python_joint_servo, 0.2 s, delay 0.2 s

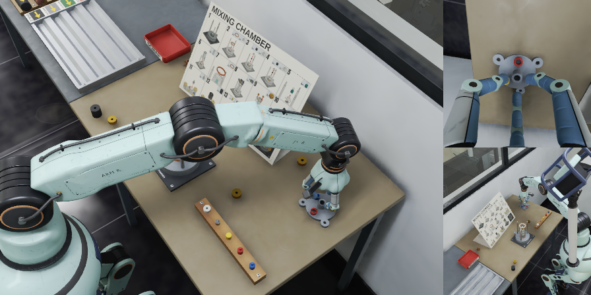R joints 22 61 47 4 63 -93, 604 -255 58, 0 0 -100, 35 94 0, 33, tips 0 -25 147, 21 12 146, -22 12 146. Torso joints 219. Base. Camera -9 -684 1235, 33 49 -81, 82 -57 -1
arm.servo_j([0.381, 1.061, 0.824, 0.070, 1.098, -1.623])
arm.gripper.move(0.033)
arm.move_thumb(0.000, -0.025, 0.147)
arm.move_index(0.021, 0.012, 0.146)
arm.move_middle(-0.022, 0.012, 0.146)
torso.move(0.219)
base.move(0.000, 0.000, 0.000)

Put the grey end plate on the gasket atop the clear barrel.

arm.servo_j([0.378, 1.106, 0.814, 0.070, 1.061, -1.622])
arm.gripper.move(0.028)
arm.move_thumb(0.000, -0.020, 0.147)
arm.move_index(0.018, 0.010, 0.146)
arm.move_middle(-0.018, 0.010, 0.146)
